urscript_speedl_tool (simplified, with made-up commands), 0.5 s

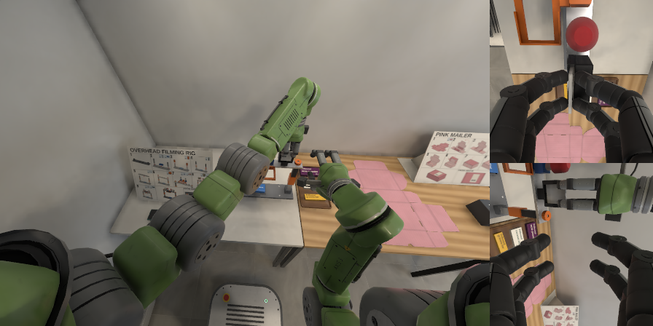R 224 417 334, 6 50 86, 1 -87 50, 45, tips 18 -31 147, 18 31 147, -18 31 147, -18 -30 147. L 176 523 490, 0 100 -1, 9 1 100, 5, tips 18 10 145, 18 -11 146, -18 -11 147, -18 9 146. Base. Camera 1666, 0 77 64, 100 0 0

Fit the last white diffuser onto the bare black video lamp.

right: speedl(in_tool([0.000, 0.000, 0.000, 0.00, 0.00, 0.00]), a=5)
right: rq_move(163)
right: set_thumb([0.000, 0.000, 0.000])
right: set_index([0.000, 0.000, 0.000])
right: set_middle([0.000, 0.000, 0.000])
right: set_ring([0.000, 0.000, 0.000])
left: speedl(in_tool([0.000, -0.001, -0.016, 0.00, 0.00, 0.00]), a=5)
left: rq_move(231)
left: set_thumb([0.000, -0.002, -0.001])
left: set_index([0.000, 0.007, -0.002])
left: set_middle([0.000, 0.011, -0.004])
left: set_ring([0.000, -0.010, -0.004])
set_base([0.000, 0.000, 0.000])
